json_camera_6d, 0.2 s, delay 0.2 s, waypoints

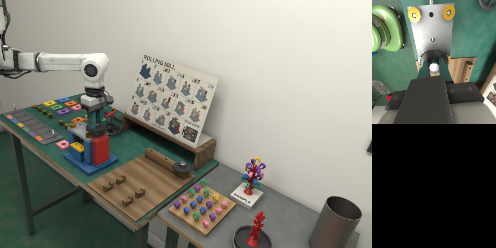R -347 -1 1119, -12 88 46, 51 -35 79, 26. Base. Camera 741, 12 -88 -46
{"arm": {"position": [-0.347, -0.001, 1.119], "rotation": [-0.854, -0.328, 0.403, 0.506, -0.345, 0.791], "gripper": 0.026}, "base": [0.000, 0.000, 0.000]}

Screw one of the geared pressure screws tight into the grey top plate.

{"arm": {"position": [-0.347, 0.001, 1.120], "rotation": [-0.411, -0.463, 0.785, 0.904, -0.097, 0.416], "gripper": 0.000}, "base": [0.000, 0.000, 0.000]}
